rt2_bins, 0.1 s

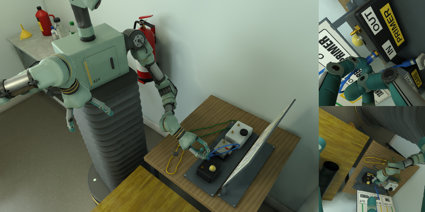R 337 -188 1277, -15 22 -96, -20 95 25, 142, tips 0 -82 147, 71 41 147, -71 41 147. L 573 213 883, 86 24 -45, -46 -5 -89, 24, tips 0 -29 102, 6 -14 147, -8 -14 147. Base. Camera 1003 -361 1890, -58 43 -69, 63 78 -4

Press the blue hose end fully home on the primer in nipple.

0 128 128 128 128 128 128 0 128 128 128 128 128 128 128 128 128 129 128 131 128 128 128 239 128 128 128 128 128 128 128 128 128 128 128 128
